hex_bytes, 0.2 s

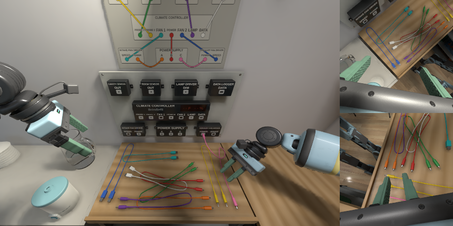R 228 457 241, -61 76 -23, -39 -3 92, 27. L -268 263 250, 30 93 21, 58 0 -81, 110. Base. Head 0 34. Camera 579, 0 55 83, 100 0 0

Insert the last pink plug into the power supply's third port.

7A07388679E47E55C2C19800800800800800800000800800800800800
